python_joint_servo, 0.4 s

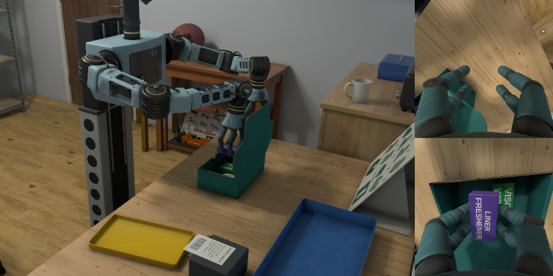R joints 79 8 -81 70 74 -102 -26, 508 -27 120, -3 -16 -99, 5 98 -17, 38, tips 19 -27 130, 19 28 131, -19 27 131, -19 -27 131. L joints 64 45 -58 99 73 -105 -81, 493 216 150, 1 1 -100, 62 78 1, 44, tips 19 30 131, 19 -30 132, -19 -30 131, -19 30 131. Torso joints 640. Base. Camera 1129 -1275 798, -45 79 -42, 86 51 3
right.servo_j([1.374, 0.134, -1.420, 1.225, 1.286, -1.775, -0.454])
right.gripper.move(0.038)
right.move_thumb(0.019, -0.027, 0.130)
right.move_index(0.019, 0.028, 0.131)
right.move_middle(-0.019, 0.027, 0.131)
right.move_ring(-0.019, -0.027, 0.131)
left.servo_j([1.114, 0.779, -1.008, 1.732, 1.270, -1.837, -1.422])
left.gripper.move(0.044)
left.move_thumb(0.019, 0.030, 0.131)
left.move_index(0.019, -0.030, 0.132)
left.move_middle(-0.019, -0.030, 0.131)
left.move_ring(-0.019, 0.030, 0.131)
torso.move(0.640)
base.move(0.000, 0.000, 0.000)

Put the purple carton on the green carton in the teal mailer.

right.servo_j([1.286, -0.030, -1.485, 0.991, 1.199, -1.624, -0.580])
right.gripper.move(0.023)
right.move_thumb(0.019, -0.019, 0.129)
right.move_index(0.019, 0.014, 0.127)
right.move_middle(-0.019, 0.014, 0.127)
right.move_ring(-0.019, -0.015, 0.127)
left.servo_j([1.114, 0.779, -1.008, 1.731, 1.271, -1.836, -1.422])
